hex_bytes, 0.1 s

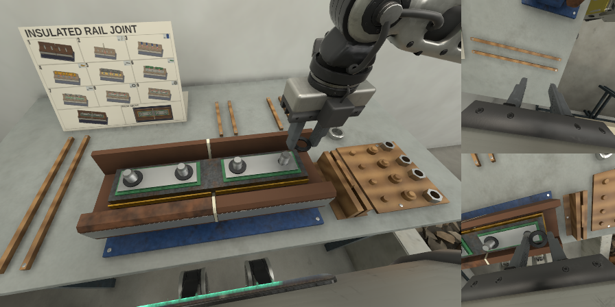R 140 256 227, 1 100 0, 99 -1 14, 36. L -472 212 123, 0 100 -1, 14 -1 -99, 44. Base. Head -8 53. Camera 443, 0 79 61, 100 0 0

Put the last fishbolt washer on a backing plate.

7E97A080D800800800FFD800800800800800800991800800800800800
